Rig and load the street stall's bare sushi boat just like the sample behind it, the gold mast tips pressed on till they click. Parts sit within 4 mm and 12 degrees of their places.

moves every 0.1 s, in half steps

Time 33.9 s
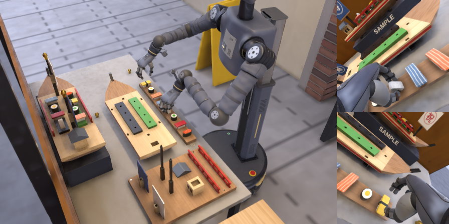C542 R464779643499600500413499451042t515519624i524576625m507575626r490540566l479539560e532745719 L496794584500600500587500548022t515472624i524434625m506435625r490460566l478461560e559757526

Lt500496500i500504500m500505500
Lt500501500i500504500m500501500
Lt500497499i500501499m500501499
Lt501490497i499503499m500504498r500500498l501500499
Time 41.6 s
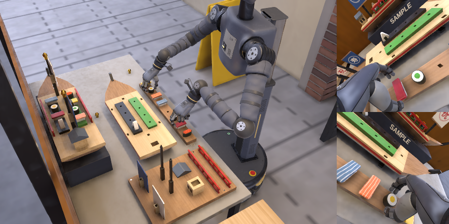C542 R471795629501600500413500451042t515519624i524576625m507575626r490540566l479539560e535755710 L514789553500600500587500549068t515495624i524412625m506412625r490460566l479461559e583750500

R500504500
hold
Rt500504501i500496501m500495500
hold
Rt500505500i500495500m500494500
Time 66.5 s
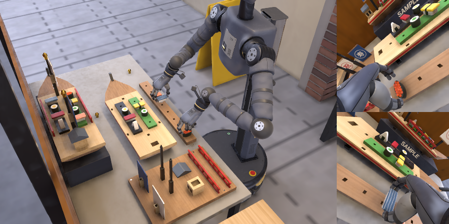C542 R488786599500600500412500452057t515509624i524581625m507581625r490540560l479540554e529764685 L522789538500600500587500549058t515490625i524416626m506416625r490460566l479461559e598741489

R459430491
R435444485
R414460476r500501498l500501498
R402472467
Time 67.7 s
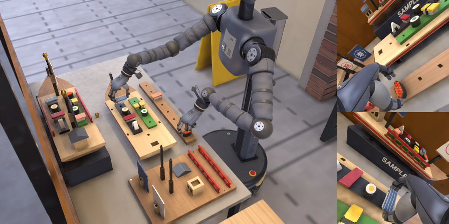C542 R433771578501600500413501452057t515509624i524581625m507581625r490543556l478542551e503739652 L522789538500600500587500549058t515490625i524416626m506416625r490460566l479461559e598741489

R485520496
hold
hold
R502502501
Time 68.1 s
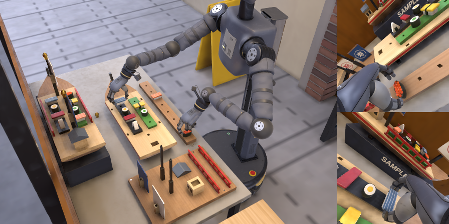C542 R432773578500600500412500452057t515509624i524581625m507581625r490543556l478542551e504739651 L522789538500600500587500549058t515490625i524416626m506416625r490460566l479461559e598741489

hold
hold
R501504498500498500500
R501510498
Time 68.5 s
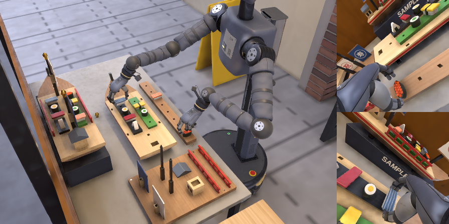C542 R432774578500600500413500451057t515509624i524581625m507581625r490543556l478542551e504739651 L522789538500600500587500549058t515490625i524416626m506416625r490460566l479461559e598741489

R501512498
R500510500
R500510500
R500512500
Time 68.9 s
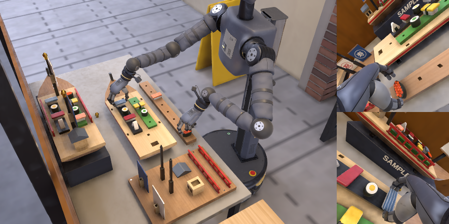C542 R432776578500600500413500451057t515509624i524581625m507581625r490543556l478542551e504740651 L522789538500600500587500549058t515490625i524416626m506416625r490460566l479461559e598741489

R500512500
R500510500
R500506500
hold
hold
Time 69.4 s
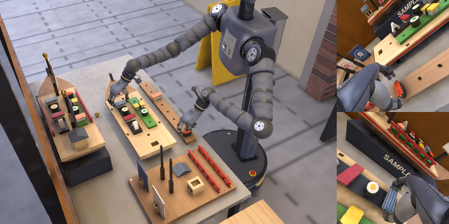C542 R432778578500600500413500451057t515509624i524581625m507581625r490543556l478542551e505740651 L522788538500600500587500549058t515490625i524416626m506416625r490460566l479461559e598741489

Rt500509500i500496500m500495500 L499516502
Rt500499500i500499500m500499500 L499532502
Rt500498500i500502500m500501500 L499536502
Rt500498500i500503500m500503500 L499530502
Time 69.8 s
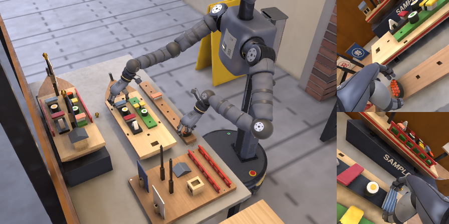C542 R432778578500600500413500451060t515507624i524582625m507582625r490543556l478542551e505740651 L522794538500600500587500549058t515490625i524416626m506416625r490460566l479461559e599742490

Rt500497500i500504500m500504500 L500516500
L500504500
Rt500499500i500503500m500503500r500499502l500499501
Rt500501500r500497503l500498505 Lt500496500i500504500m500504500
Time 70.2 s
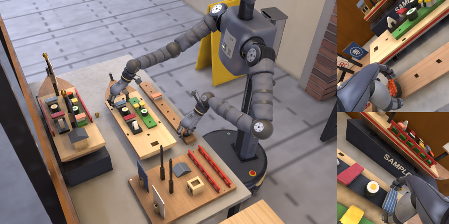C542 R432778578500600500413500451066t515505624i524586625m507585625r490543556l478542551e505740651 L522796538500600500587500549058t515490625i524416626m506416625r490460566l479461559e600743491

Rr500498506l500499504 Lt500495500i500505500m500505500
Rr500499504l501498504 Lm500505500
Rm499501500l501499504 Lt499496500i500505500m500505500
Rr500500502l501499504 Lt499496500i500505500m500505500
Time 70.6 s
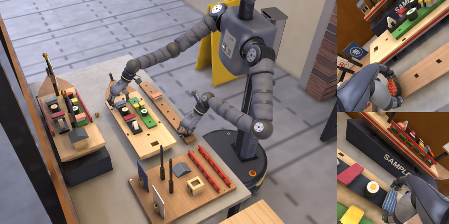C542 R432778578500600500413500451066t515506624i524587625m507587625r490541561l478539555e505740651 L522796538500600500587500549050t516486625i524421626m506421626r490460566l479461559e600743491

Rr500500502l500501503 Lt500501500i500506500m500502500
Rr500500502l500500502 Li500506500m500500499
Rr500500502 Lt500495499i500502499m500503499
R500500500r500500502 Lt501486498i499503499m500506499r500500498l500499498
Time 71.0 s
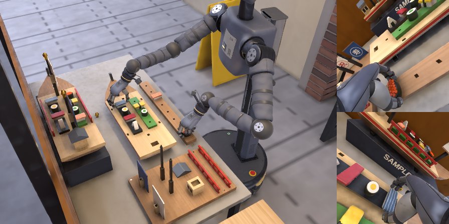C542 R432778578500600500413500451067t515506624i524587625m506588625r490541564l478539559e505740651 L522796538500600500587500549047t515487625i524427626m506423625r490460566l479461559e600743491

Rr500500502 Lt501480497i499505499m500508499r500500497l501500497
R500496500 Lt501481497i499507499m500509498
R500476500 Lt501482497i499509498m500511497r500500497l501499497
R503456502 Lr500500497l501500497
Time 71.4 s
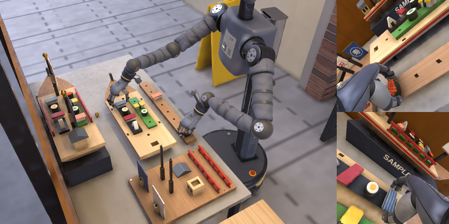C542 R432776578500600500413500451067t515506624i524587625m506588625r490540566l479539560e504740651 L522796538500600500587500549043t515483624i524426625m506424625r491460563l479461556e600743491

R514450511
R530454521i499501500m500501500 Li499508499r500500497l500500498
R552472538t500499500
R570490550e517536569 L500496500
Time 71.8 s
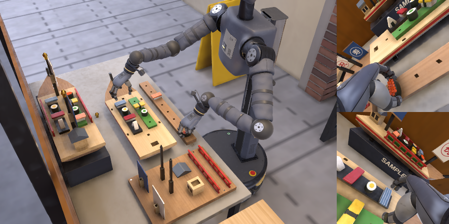C542 R437767581500600500413500451067t515506624i524587625m506588625r490541566l479539560e505742657 L522796538500600500587500549043t515484624i524427625m506424625r491460559l479461554e600743491

R581510558 L500482500r499499498l500499498
R586522562 L499466502
R588532563 L494448505
R586534562 L484436511r500499499l500499499e467492497
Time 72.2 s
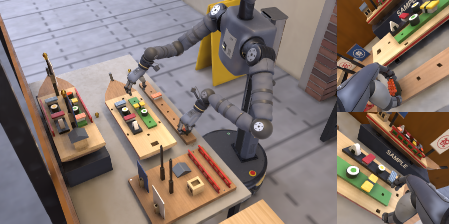C542 R457771595499600500413499451068t515505624i523588625m506588625r490541566l479539560e512752674 L521789538500600500587500549043t515484624i524427625m506424625r490459557l479459552e598742490

R583540562 L466430524e440504509
R578548563 L448428538e416516526
R567554560 L435432548r500498499e402518541
R557558554 L428440550e396514549
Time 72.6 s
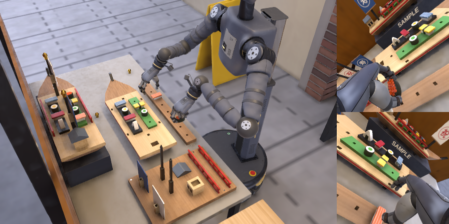C542 R472779607499600500413499451068t515505624i523588625m506588625r490541566l479539560e525758691 L513776544500600500587500549043t515484624i524427625m506424625r490459557l478459551e581744495

R539552538 L424448552e394506555
R521540522 L420454554
R508522509 L416462556
L416472559
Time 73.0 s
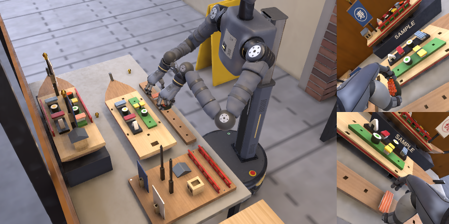C542 R479789614500600500413500451068t515505624i523588625m506588625r490541566l479539560e532760698 L496764556500600500587500549043t515484624i524427625m506424625r490457556l478459551e559744508

R502500501 L415482561
L415492561
L413504559
L413514559e448480566
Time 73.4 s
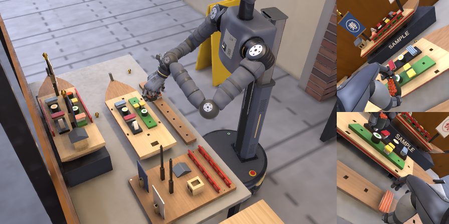C542 R480789614500600500413500451068t515505624i523588625m506588625r490541566l479539560e532760698 L475762571501600500587499549043t515484624i524427625m506425625r490457556l478459551e544741524

L413524559e453480567
L416530556e459484572
L424538552e468488571
L433542547e475486564
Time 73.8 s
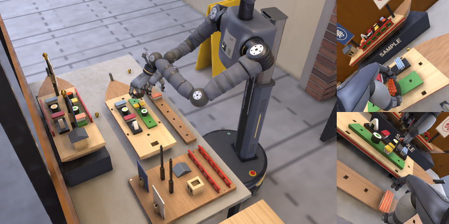C542 R480789614500600500413500451068t515505624i523588625m506588625r490541566l479539560e532760698 L457768584501600500587499549043t515484624i524427625m506425625r490457556l478459551e534737540

L457542530e484488541
L477536513e492490514
L492524501e497494500
L498508499
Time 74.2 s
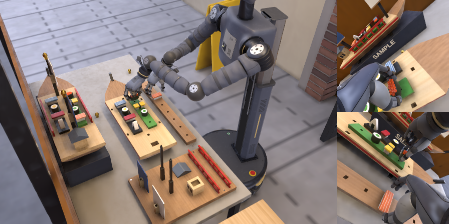C542 R480789614500600500413500451068t515505624i523588625m506588625r490541566l479539560e532760698 L450775588501600500587499549043t515484624i524427625m506425625r490457556l478459551e532734546

hold
R500500500
L500500500
L500504503499496502500
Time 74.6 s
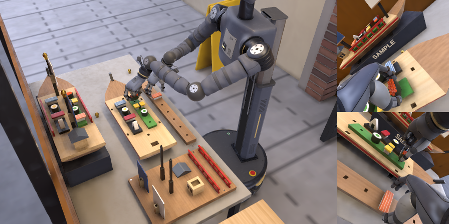C542 R480789614500600500413500451068t515505624i523588625m506588625r490541566l479539560e532760698 L450775588500600500587500549043t515484624i524427625m506425625r490457556l478459551e532734545

L502506504499494502500e494492505
L500508503e493488499
L500510500e494490495
L501512498e495494496
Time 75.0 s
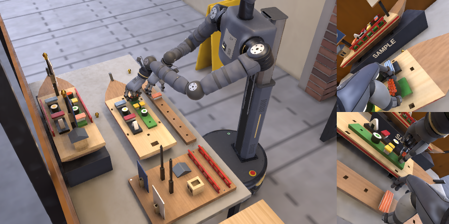C542 R480789614500600500413500451068t515505624i523588625m506588625r490541566l479539560e532760698 L450777589500600499586501551043t515484624i524427625m506425625r490457556l478459551e531732545

L501512498e497496498
L500510500e496494499
L500510500e496494499
L500506500e497496500
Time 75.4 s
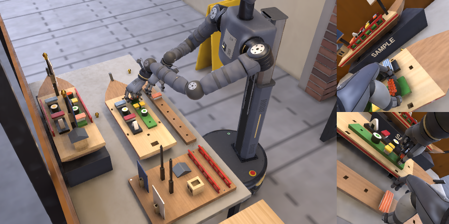C542 R480789614500600500413500451068t515505624i523588625m506588625r490541566l479539560e532760698 L450779589500600499586501551043t515484624i524427625m506425625r490457556l478459551e530731545

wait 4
Lt501486498i498506499m500508498
Lt500495500i499502500m500503500
Lt500501500i500499500m500499500
Lt500502500i501498500m500498500
Lt500503500i500497500m500497500
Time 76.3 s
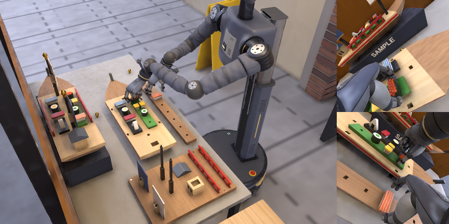C542 R480789614500600500413500451068t515505624i523588625m506588625r490540566l479539560e532760698 L450780589500600499586501551046t515485625i524426626m506423625r490457556l478459551e530731545

Lt500504500i500496500m500496500
Li500493500m500495500r500502504l500500503
Lt500501500i500495500m501495500r500501503l500501503
Lm501495500r500502507l501502506
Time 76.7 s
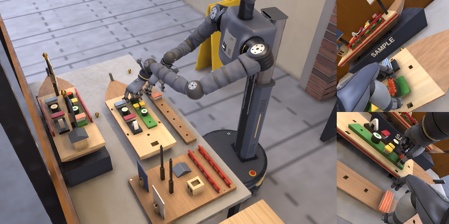C542 R480789614500600500413500451068t515505624i523588625m506588625r490540566l479539560e532760698 L450780589500600499586501551055t515489625i525419626m506420625r490458559l478459553e530731545

Li499499500l500501504
R500502500 L498498499m501496500r500500504l500500503
R501512498500502500500 L498480499r500500502l500500502
R501522498 L500458497r500500502
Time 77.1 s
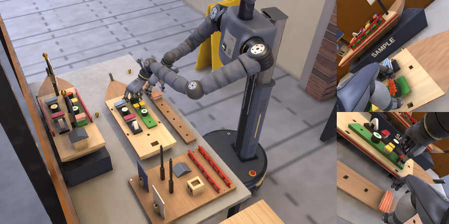C542 R480790614500600500413500451068t515505624i523588625m506588625r490541566l479539560e532760698 L450778589499600499586501551056t515489625i524418626m507416625r490459564l478460557e530731544

R501522498 L505446494m499500500
R500518500t500504500i500495500m500496500 L512446484m499502500r500500502l500500501
R500510500t500505500i500494500m500495500 L527456465m500503500
R501504498t500505500i500494500m500495500 L542470446t500496500i500504500m500504500l501501501e518496431
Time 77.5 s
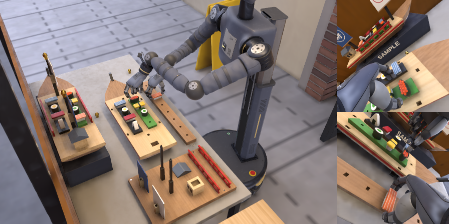C542 R480794614500600500412500452062t515508624i523584625m506585625r490541566l479539560e534761698 L453767585499600499586501551056t515489625i524418626m506417625r490459566l478460559e530728538

Rt500505500i500495500m500495500 L555486429t500488500i500512500m500511500
Rt500499500i501500500m500495500 L564498418i500512500m500512500
Rt500501500i500499500m501500500 L566508415t500489500i500513500m500512500
R500498500t501509500i500496500m500498500r500500499l500500499 L566514415t500491500i500506500m500505500
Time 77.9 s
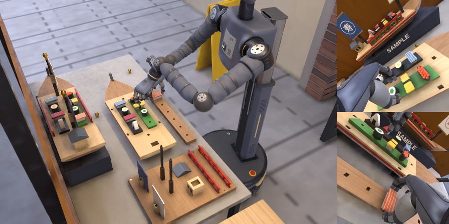C542 R480794614500600500412500452060t515507624i524583625m506582625r490540566l479539560e534762698 L466766568499600499586501551032t515477625i524431626m506429625r490459566l479461559e540730519

R500482500t501517499i499493500m500495499r500500497l501500497 L568516416500502497500t500497500i500505500m500505500e568506416
R500464497t501520498i499491499m500492498 L568516416t500496500m500504500e573500420
R499452482t501518498r500500497l501501497 L566518415t501496499i500504499m500504499r500500499e579498425
R498446463t501518498i499489499m500490498r500500497l501501497 L566518415t500498500i500501500m500502500r500501500e584494428
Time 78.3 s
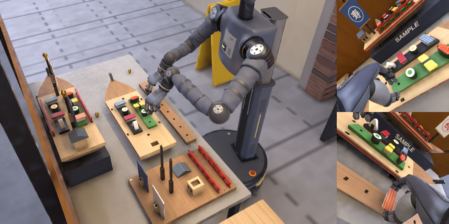C542 R480787613500600500412500452057t515510624i523582625m506583625r490540563l479539557e531761696 L481770549500600499587501550021t515472625i524436626m506435625r490459566l479461559e556731501

R495440441 L566516415e588488432
R493434424r500500497l500500498 L565516416e594484438
R492432415r500500497l500500498 L565516416e597476444
R494436414 L566518415
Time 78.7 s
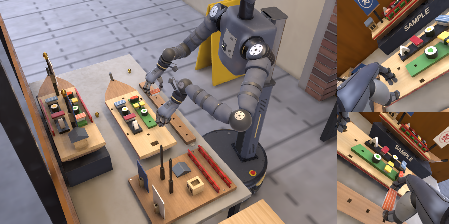C542 R478774597500600500412500452057t515510624i523582625m506582625r491540559l479540554e521759679 L495773531500600499587500550020t515471625i524436626m506435625r490460566l479461559e576728487

R492444410 L566518415500502500500
R492454405r499501498l500501499e454460413 L565516416
R492468400e455452422 L567516418
R490482399e474460416 L568516416
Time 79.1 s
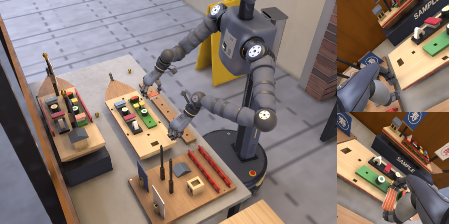C542 R476764576500600501412500452057t515510624i523582625m506582625r490541557l479540552e512751659 L510777512500600499587501549020t515471625i524436626m506435625r490460566l479461559e599718479

R490500399i500490499m499491499r500501499l500501499e495474415 L566516415
R492516400e503476418 L566516415
R494528404e495464435 L566516415
R494536417r500502499e485454451 L565516416
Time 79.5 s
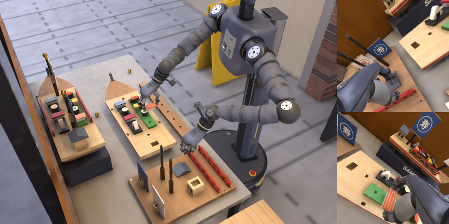C542 R475766554500600501413501452057t515510624i524582625m506582625r490542556l478541551e510744641 L524781493500600499587500549020t515471625i524436626m506435625r490460566l479461559e617704477

R493538447e485464473 L563518422
R495536474e491480493 L557518430501502498500
R499522492e496494502 L541518448
L526520470
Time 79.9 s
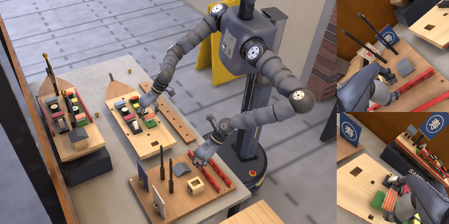C542 R474773546500600501412500452057t515510624i524582625m506582625r490543556l478541551e508738637 L536785478500600500588500548020t515471625i524436626m506435625r490460566l479461559e626694479

R499502502 L511514486
hold
hold
hold
hold
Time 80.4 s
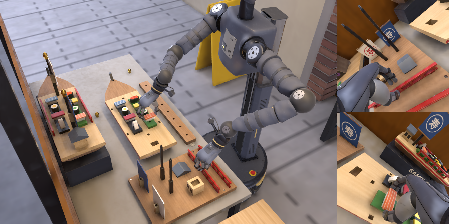C542 R474773546500600500412500452057t515510624i524582625m506582625r490543556l478541551e508738637 L538787476500600500587500548020t515471625i524436626m506435625r490460566l479461559e626694479

hold
hold
L499498502
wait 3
R501502498
R501506498e493492502
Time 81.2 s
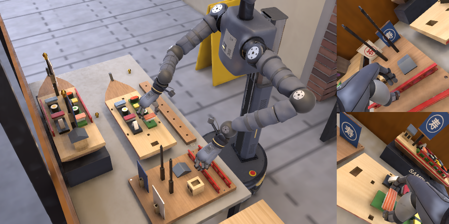C542 R474773546500600500412500452057t515510624i524582625m506582625r490543556l478541551e508738637 L538787476500600500587500548020t515471625i524436626m506435625r490460566l479461559e626694479

R502510501e491488505
R499510502e492490507
R500510500e495492504
R500512500e495494504
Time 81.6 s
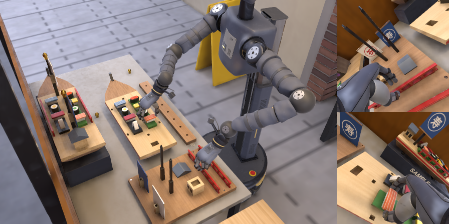C542 R474776546500600500412500452057t515510624i524582625m506582625r490543556l478541551e506736638 L538787476500600500587500548020t515471625i524436626m506435625r490460566l479461559e626694479

R500512500e495494504
R499510502e495494504
R500506503e496494502
hold
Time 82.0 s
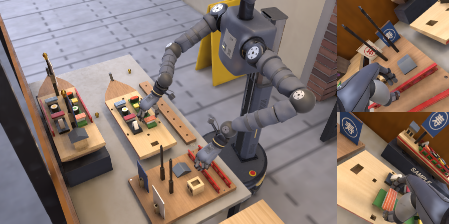C542 R474778546500600500412500452057t515510624i524582625m506582625r490543556l478541551e505735639 L538787476500600500587500548020t515471625i524436626m506435625r490460566l479461559e626694479

hold
hold
Rt500509499i500495500m500496499 L499510502
Rt501500500i500500501m500499500 L499520504
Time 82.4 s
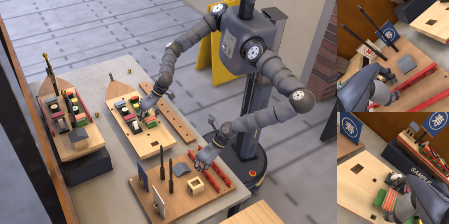C542 R474778546500600500412500452058t515509624i524582625m506582625r490543556l478541551e505735639 L537788477501600500588500548020t515471625i524436626m506435625r490460566l479461559e625694479

Rt500499500i500502500m500502500 L499522504
Rt500498500i500503500m500503500 L500518500
Rt500497500i500504499m500504500
Ri500503500 L500502500
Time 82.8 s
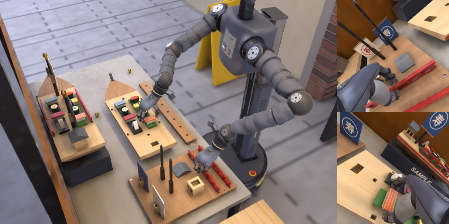C542 R474778546500600500412500452064t515507624i524586625m506586625r490543556l478541551e505735639 L537791477500600500587500548020t515471625i524436626m506435625r490460566l479461559e624696478

Ri500502500m500502500r500499502l500499501
Rr500496504l501497503 Lt500494500i500506500m500505500
Rt500501500r500499505l501498505
Rt500501500r500499503 Lt500494500i500506500m500505500
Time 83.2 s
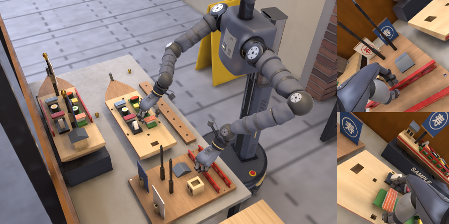C542 R474778546500600500412500452066t515506624i524587625m506587625r490541560l479539555e505735639 L537791477500600500587500548011t515466625i524441626m506440625r490460566l479461559e624697478

Rr500500506l500500503 Lt500494500i500507500m500505500
Lt500495500i500506500m500505500
Rr500499505l500500502 Lt500494500m500506500
Rr500500502 Lt500499499i499501499m500506500
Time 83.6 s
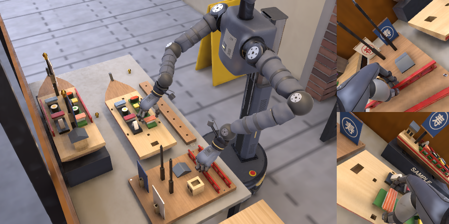C542 R474778546500600500412500452066t515506624i524587625m506587625r490540566l478539557e505735639 L537791477500600500587500548005t515464626i524444627m506444626r490460566l479461559e624696478

Rl501500502 Lt501493498i499505498m500502499
L500502500t501488495i499508497m500503497r500499498l500499498
Lt502482494i499509497m499504496r500500497l500500497
R500488500l500500501 Lm499505497
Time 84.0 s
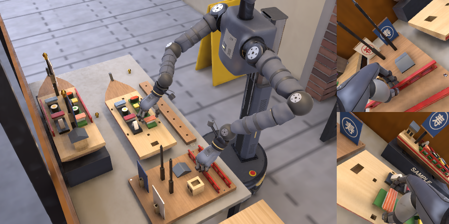C542 R474778546500600500412500452066t515506624i524587625m506587625r490540566l479539559e505735639 L537791477500600500587500548003t515463625i525445626m507444625r490460565l479461558e624697478

R500468500e483472502 Lt501484495i497509497m499506497r500500497l501500497
R501452516500502500500e472462516 Lt501485495r500500497
R502448542500504500500e472474539 Ll501499498
R504452569500506500500t500509500i500491500m500492500 Lr500500497l500500498
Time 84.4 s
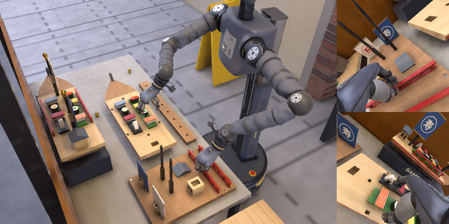C542 R474768552500600500411500453066t515506624i524587625m506587625r490540566l479539560e501729643 L537791476500600500587500549003t515463625i524445626m506444625r491460561l480460555e624697478

R504460589500506500500t500513500i500487500m500488500
R504468602501506498500t500512500i500488500m500488500 L500490503r499500497l500500498
R506472606501504498500t500510500i499489500m500489500 L500474503
R506476606501504498500t500504500i499495500m500495500e493496596 L492456504
